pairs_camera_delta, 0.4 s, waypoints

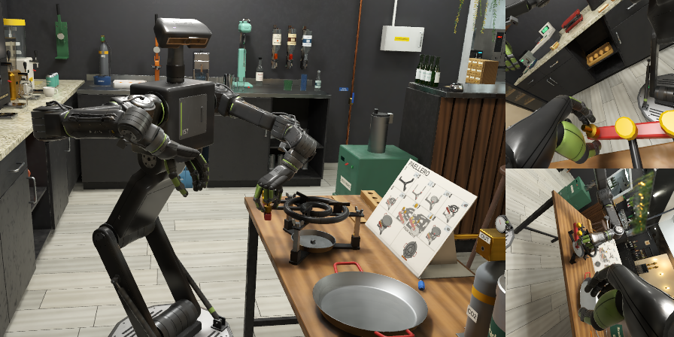R -160 52 1290, 33 94 8, 62 -28 73, 27, tips 15 26 125, 21 68 126, 4 68 125, -13 69 122, -27 70 109. L 50 120 1601, -5 96 28, 90 -8 43, 32, tips 14 -24 125, 23 -70 125, 6 -71 125, -10 -41 64, -22 -39 58. Base. Camera 734, 5 -96 -28

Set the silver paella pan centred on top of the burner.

R: position x=+0 y=+0 z=+0 grip=+1 thumb thumb_x=+0 thumb_y=+0 thumb_z=+0 index index_x=+0 index_y=+1 index_z=+0 middle middle_x=+0 middle_y=+1 middle_z=+0 ring ring_x=+0 ring_y=+0 ring_z=+0 little little_x=-1 little_y=+0 little_z=+0 | L: position x=+1 y=-19 z=-6 rotation rx=-0.1 ry=-0.3 rz=+0.2 grip=+3 thumb thumb_x=+1 thumb_y=+2 thumb_z=+0 index index_x=+0 index_y=-1 index_z=+0 middle middle_x=+0 middle_y=+0 middle_z=+0 ring ring_x=+0 ring_y=+1 ring_z=+2 little little_x=+0 little_y=+0 little_z=+1 | base forward=+0 left=+0 turn_left=+0.0
